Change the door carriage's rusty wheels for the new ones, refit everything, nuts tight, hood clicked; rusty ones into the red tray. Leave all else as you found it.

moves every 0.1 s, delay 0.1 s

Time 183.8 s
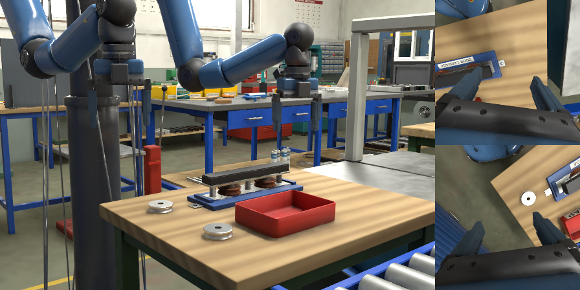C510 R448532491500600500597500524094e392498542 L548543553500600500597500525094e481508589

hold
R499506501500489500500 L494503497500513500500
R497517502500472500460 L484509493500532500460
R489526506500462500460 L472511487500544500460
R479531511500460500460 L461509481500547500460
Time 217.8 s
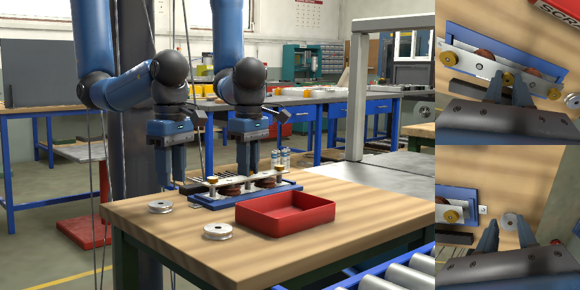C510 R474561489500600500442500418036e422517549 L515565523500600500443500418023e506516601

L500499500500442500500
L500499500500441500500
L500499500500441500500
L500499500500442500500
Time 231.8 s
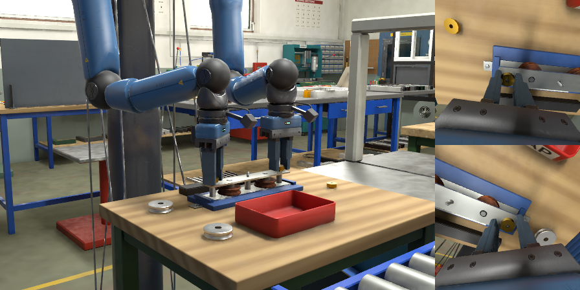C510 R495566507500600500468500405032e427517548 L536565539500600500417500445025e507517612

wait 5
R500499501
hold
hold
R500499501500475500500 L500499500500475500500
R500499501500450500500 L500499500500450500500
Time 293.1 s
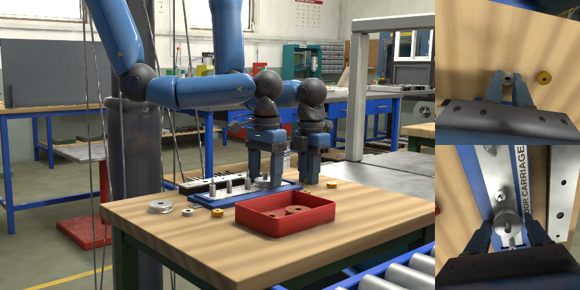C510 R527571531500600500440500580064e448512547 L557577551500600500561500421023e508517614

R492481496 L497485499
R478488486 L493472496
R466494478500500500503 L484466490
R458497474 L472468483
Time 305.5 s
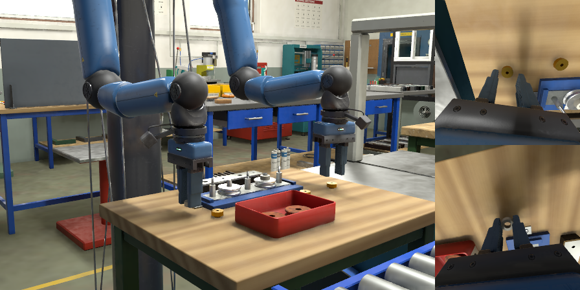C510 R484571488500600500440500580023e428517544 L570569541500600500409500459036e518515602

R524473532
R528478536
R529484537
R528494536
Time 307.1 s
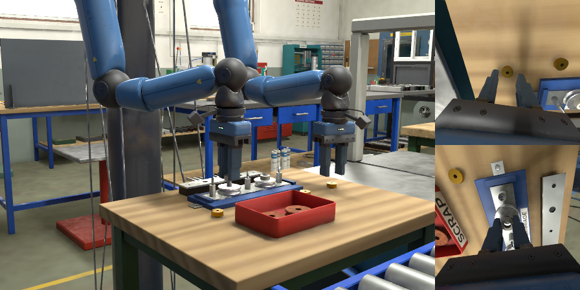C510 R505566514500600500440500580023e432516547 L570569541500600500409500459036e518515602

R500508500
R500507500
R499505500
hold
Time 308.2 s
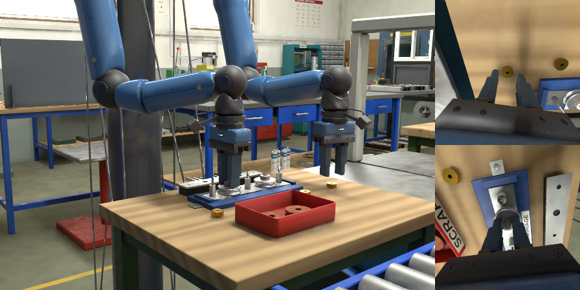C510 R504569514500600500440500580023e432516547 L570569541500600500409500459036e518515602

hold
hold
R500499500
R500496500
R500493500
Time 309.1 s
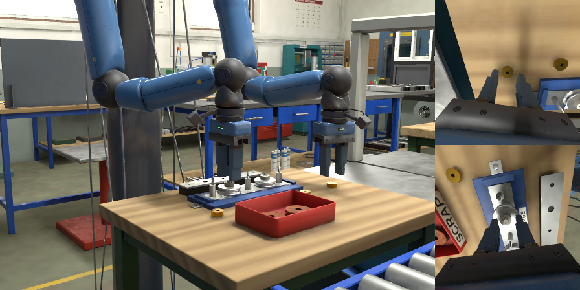C510 R504565517500600500440500580033e432516547 L570569541500600500409500459036e518515602

R495494541
R495500543
R496504540
R496507531
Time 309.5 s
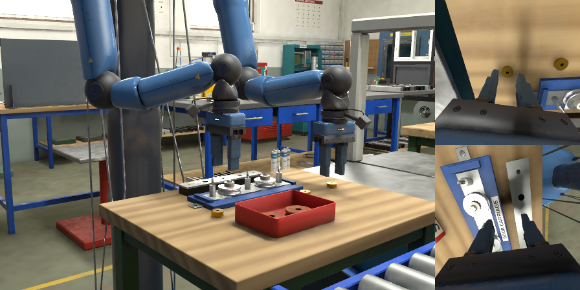C510 R502563534500600500440500580053e426517551 L570569541500600500409500459036e518515602

R497510521
R499508512
hold
hold
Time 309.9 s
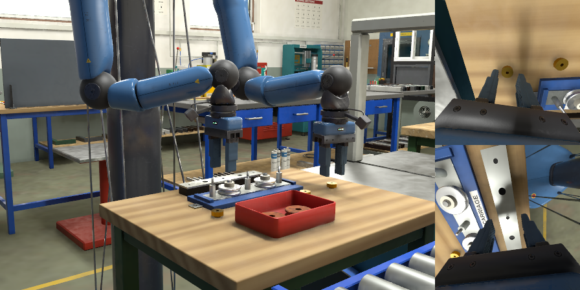C510 R501566542500600500440500580053e423517553 L570569541500600500409500459036e518515602

R500500500
hold
R500503500 L500503500
R500509500 L501509499
R500513500 L501513499
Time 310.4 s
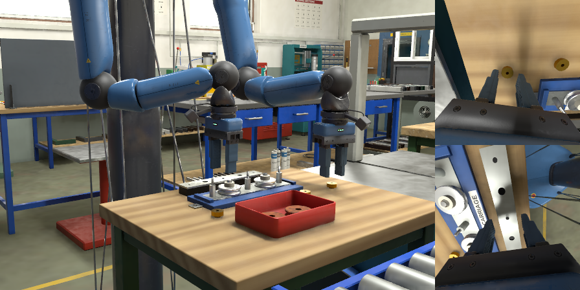C510 R501567542500600500440500580053e423517553 L570571541500600500409500459036e518515602

R500514500 L500513500
R500512500 L500511500
R500508500 L500508500
R500504500 L500504500
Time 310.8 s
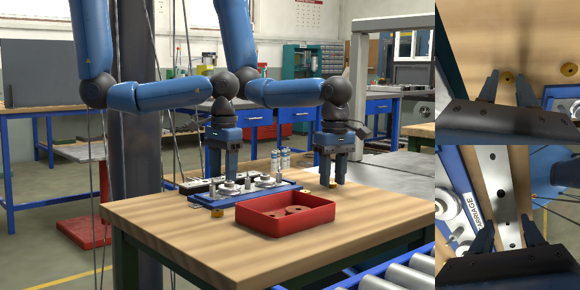C510 R501573542500600500440500580053e422517553 L570576541500600500409500459036e518515602

hold
hold
R500500500500500500476 L500500500500500500477
hold
hold
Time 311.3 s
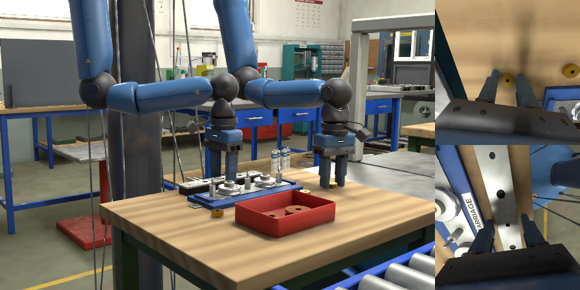C510 R501574542500600500440500580053e422517553 L570577541500600500409500459035e518515602

hold
hold
hold
hold
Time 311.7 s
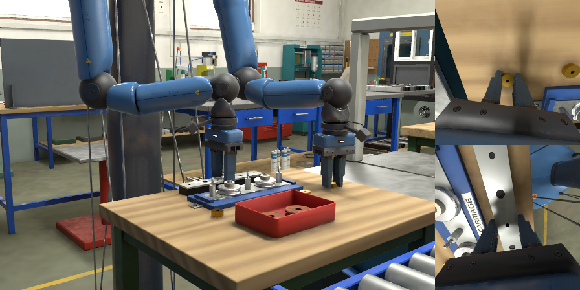C510 R501574542500600500440500580040e422517553 L570577541500600500409500459024e518515602

hold
R499496501 L499496500
R500490500 L499491500
R504480495 L500485501
R509472488 L500481501
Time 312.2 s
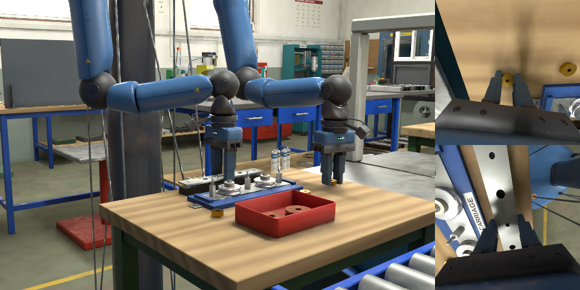C510 R501571542500600500440500580040e422517553 L570574541500600500409500459024e518515602

R516473479 L500479500
R522479471 L500479500
R524487468 L500484500
R522494470 L500489500
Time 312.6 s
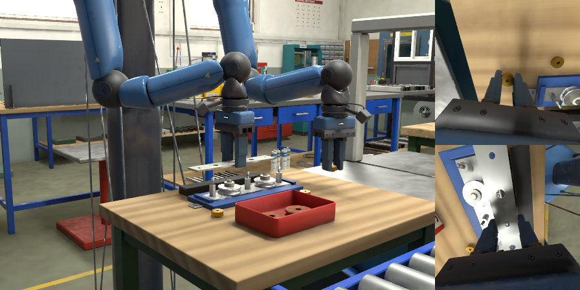C510 R509561532500600501440500580040e431517550 L570565541500600500409500459024e518515602

R516501478
R509505486 L500498500
R504503494
hold
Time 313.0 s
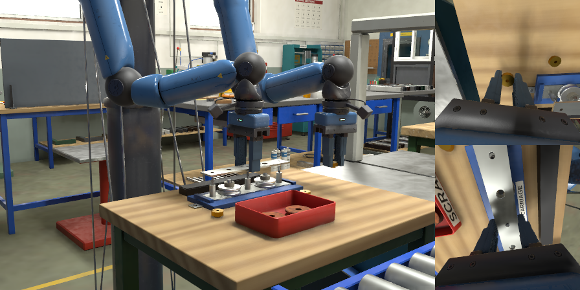C510 R516562523500600501440499580040e440515546 L570563541500600500409500459024e519515601

hold
hold
R500502500
R500504500
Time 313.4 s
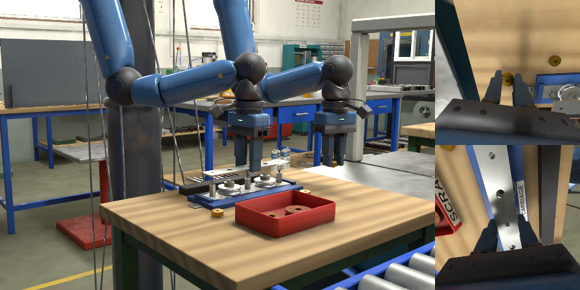C510 R516562523500600500440500580040e440515546 L570563541500600500409500459024e519515601

R500504501
R499504501
R499507501
R500508500
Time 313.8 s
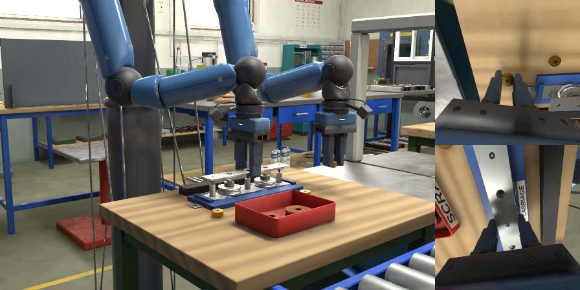C510 R516565523500600500440500580040e440515546 L570563541500600500409500459024e519515601

R500507500
R500505500
R500503500
hold
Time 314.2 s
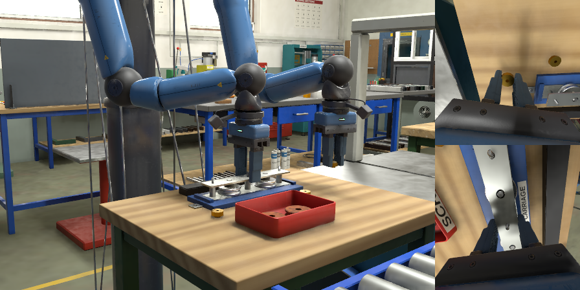C510 R516568523500600500440500580040e440515547 L570563541500600500409500459024e519515601

hold
R500499500
hold
hold
hold
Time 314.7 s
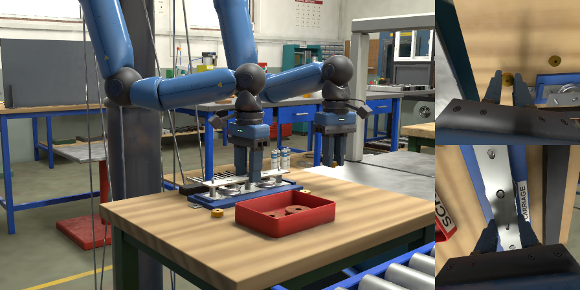C510 R516568523500600500440500580040e440515547 L570563541500600500409500459024e519515601

R500500500500500500510
hold
hold
hold
R500499501
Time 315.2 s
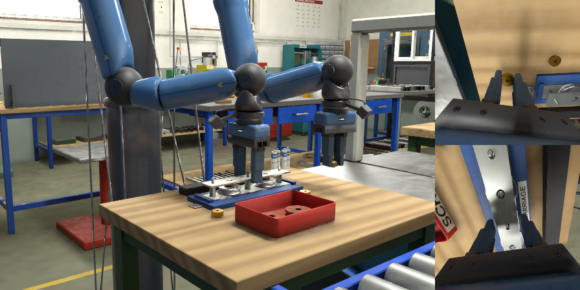C510 R516568523500600500440500580050e440515546 L570563541500600500409500459024e519515601

R500497501
R499495500 L495498499500502500500
R500492500 L484494495500506500500
R496489496500495500500 L471492491500510500500
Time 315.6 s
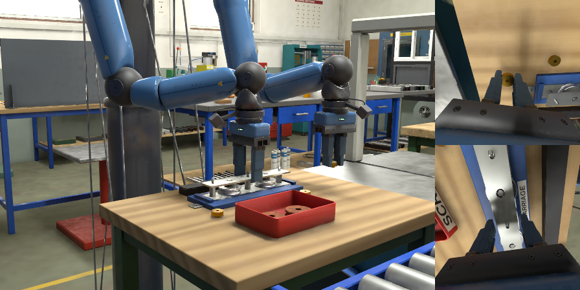C510 R516567523500600500440500580050e440515547 L569563541500600500408500460024e519515601

R486486487500484500500 L459492487500511500500
R475487477500475500486 L451493485500511500500
R468490469500471500500 L449494483500512500500
R464493465500471500500 L448496483500512501500
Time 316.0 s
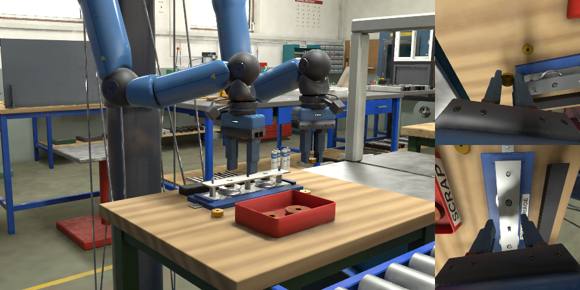C510 R510562517500600500424500565050e437515546 L553560535500600500403500475024e513516603

R464495465500471500500 L449497484500511501500
R464497465499471500500 L451498484500511501500
R464499464499471500500 L453500485500511501500
R465500465499471501500 L459502487500511501500
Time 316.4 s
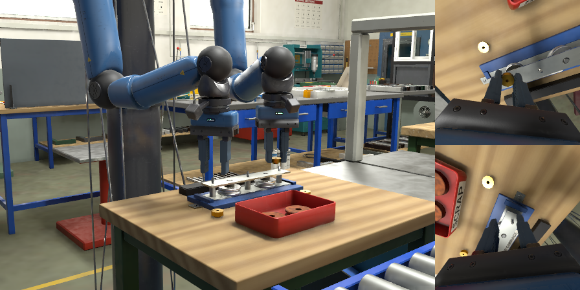C510 R494559502501600501403501525036e429517546 L530559528500600500400500493024e509516603

R467501467499471501500 L470504490500511500500
R472503472500471500500 L481505493499510500500
R480505480500471500500 L492503497
R488505487499476500500 L499500500500501501500
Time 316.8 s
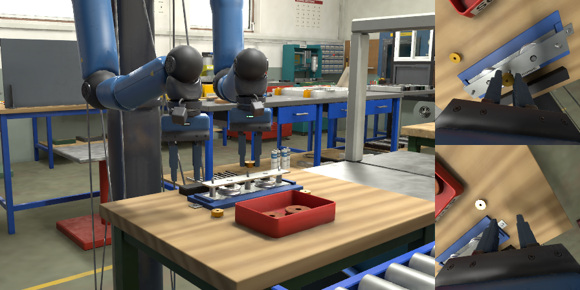C510 R480560487501600501402501481036e427517544 L516560523501600500400501510024e506516601

R494503495499488501500
R499501500500497501500
hold
R500500500
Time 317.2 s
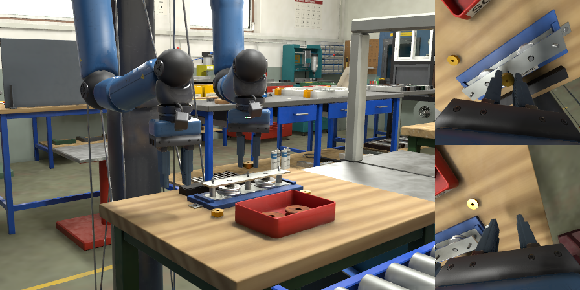C510 R477561484500600500408500460036e426517544 L516560523500600500401500511024e506516601

hold
hold
R499500500 L499500500
L499500499
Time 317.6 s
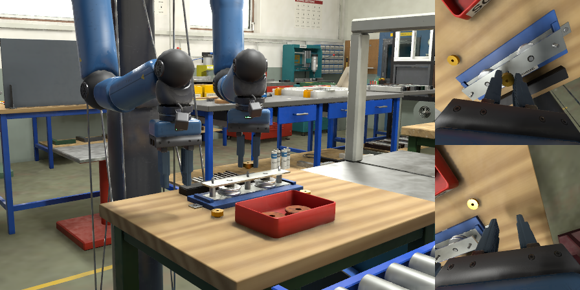C510 R477561484500600500408500460036e426517544 L516560523500600500401500511024e506516601

hold
hold
L500502501
L500504502
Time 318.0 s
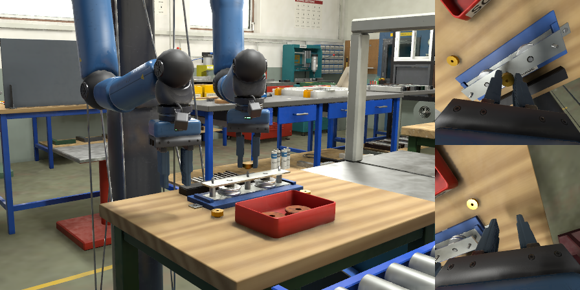C510 R476561484500600500408500460036e426517544 L515560523500600500401500511024e506516601

L500505501
L500505500
L500506500
L500508501
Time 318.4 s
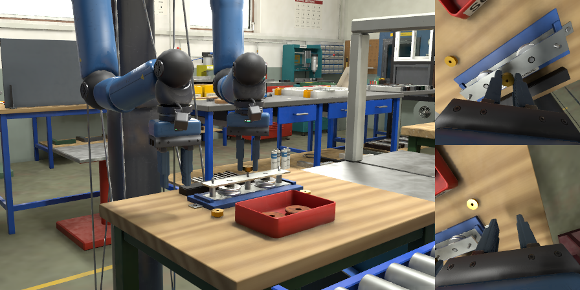C510 R476561484500600500408500460036e426517544 L515562523500600500401500511024e506516601

hold
hold
L500501500500525500500
L500501500500550500500
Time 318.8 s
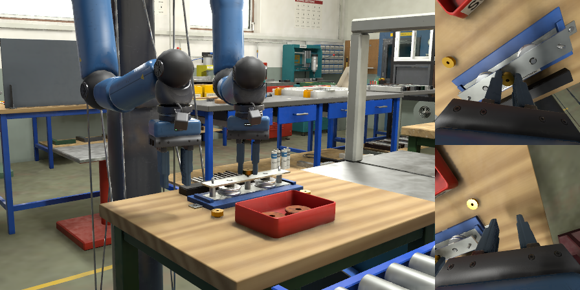C510 R476561484500600500408500460036e426517544 L516564523500600500401500511023e506516602

L500501500500558500500
L500501500500559500500
L500501500500559500500
L500501500500559500500
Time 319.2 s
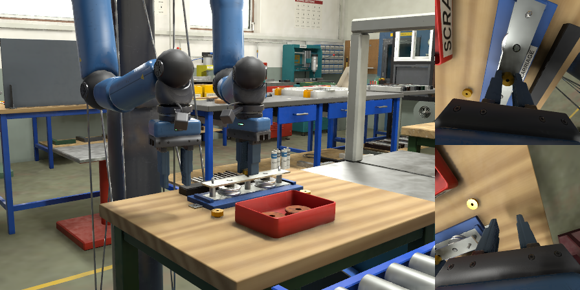C510 R476561484500600500408500460036e426517544 L516564523500600500440500580023e506516602

L500501500500559500500
L500501500500559500500
L500501500500559500500
L500501500500559500500
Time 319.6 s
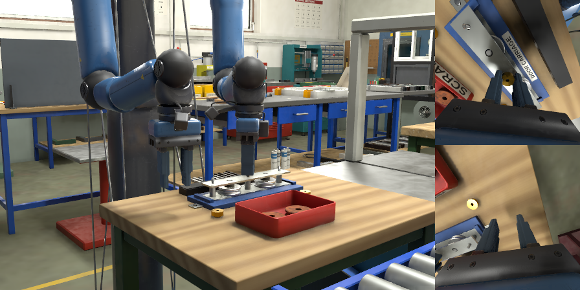C510 R476561484500600500408500460036e426517544 L516564523500600500525500597023e506516601

L500501500500559500500
L500501500500559500500
L500501500500559500500
L500501500500559500500
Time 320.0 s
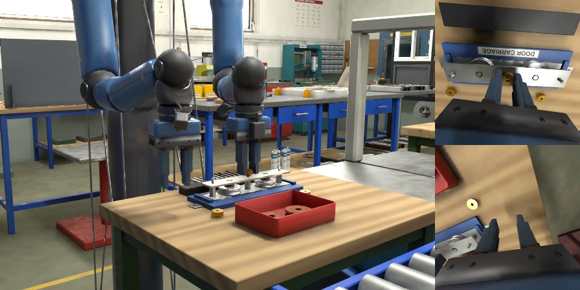C510 R476561484500600500408500460036e426517544 L516565523500600500591500541023e506516602

L500501500500559500500
L500501500500559500500
L500501500500559500500
L500501500500559500500
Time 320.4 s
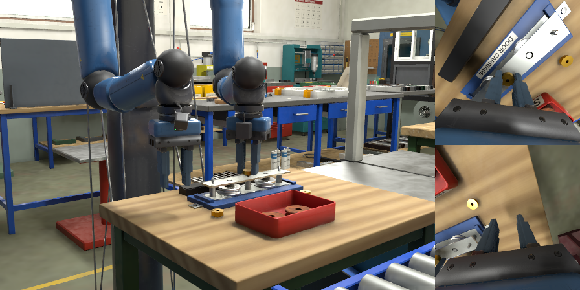C510 R476561484500600500408500460036e426517544 L515565523500600500589500454023e506516602

L500501500500559500500
L500501500500559500500
L500501500500559500500
L500501500500559500500
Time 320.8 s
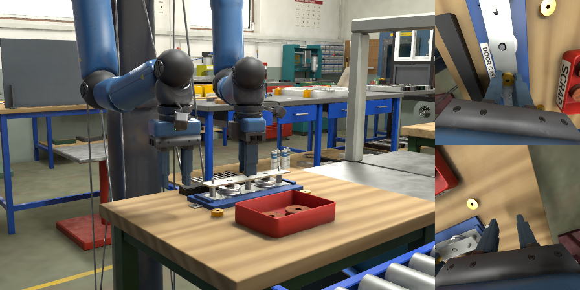C510 R476561484500600500408500460036e426517544 L515565523500600500520500402023e506516602

L500501500500559500500
L500501500500559500500
L500501500500559500500
L500501500500555500510
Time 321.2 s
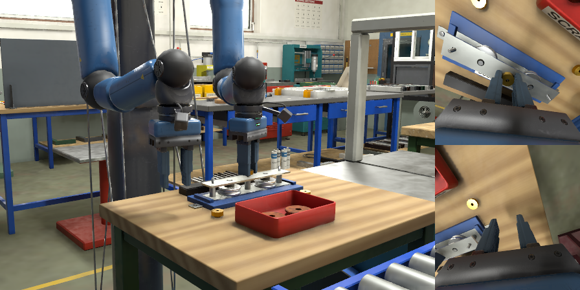C510 R476561484500600500408500460036e426517544 L515565523500600500436500423023e506516602

L500501500500534500508
L500501500500512500500
hold
hold
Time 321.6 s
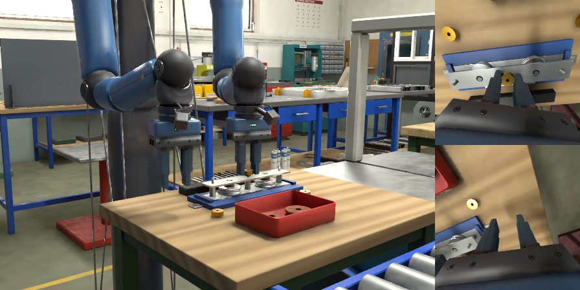C510 R476561484500600500408500460036e426517544 L515565523500600500406500466033e506516602

hold
hold
hold
L500500500500475500500
L500500500500451500500
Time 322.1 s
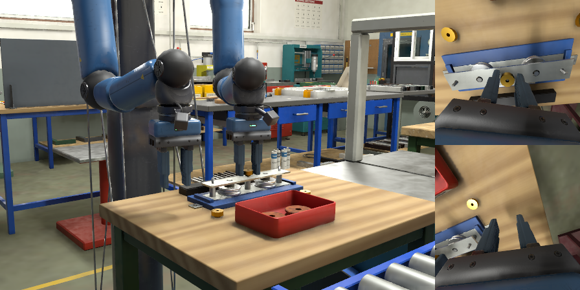C510 R476561484500600500408500460036e426517544 L515565523500600500406500466031e506516602

L500499500500444500500
L500499500500443500500
L500500500500442500500
L500500500500442500500
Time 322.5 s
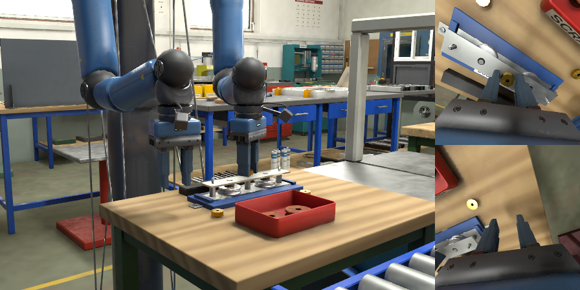C510 R476561484500600500408500460036e426517544 L516565523500600500460500409031e506516602

L500500500500442500500
L500500500500442500500
L499500500500443500500
L499499500500443500500
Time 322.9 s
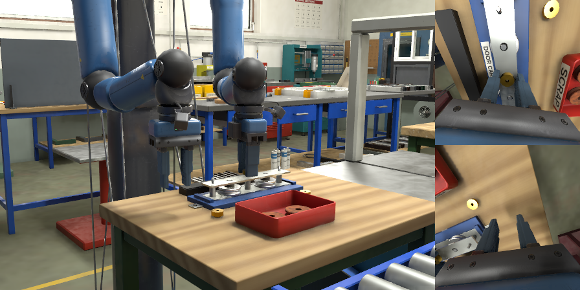C510 R476561484500600500408500460036e426517544 L516565523500600500546500411031e506516602

L500499500500443500500
L500500500500443500500
L500500500500442500500
L500499500500442500500
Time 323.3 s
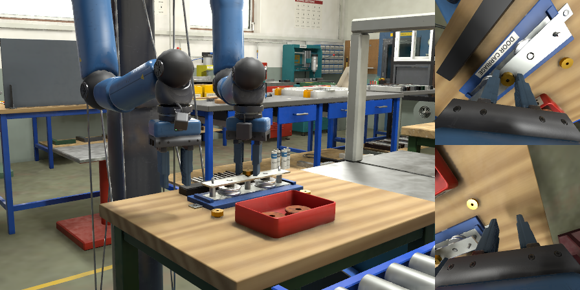C510 R476561484500600500408500460036e426517544 L515565523500600500598500479031e506516602

L500499501500443500500
L500500501500443500500
L500500500500442500500
L500500500500442500500
